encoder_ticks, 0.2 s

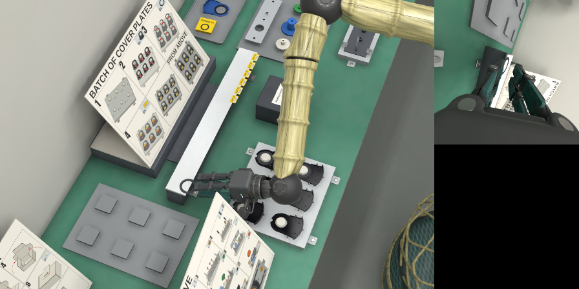R joints 102 17 57 100 27 84 31, 896 -4 92, 90 -27 -34, 32 -11 94, 20. Torso joints 580. Base. Camera 828 912 1716, 2 -54 -84, -100 3 -4
3206,2239,2699,3191,2352,3006,2402,20,580,0,0,2048

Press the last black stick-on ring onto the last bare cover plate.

3199,2237,2694,3177,2346,2995,2403,20,580,0,0,2048
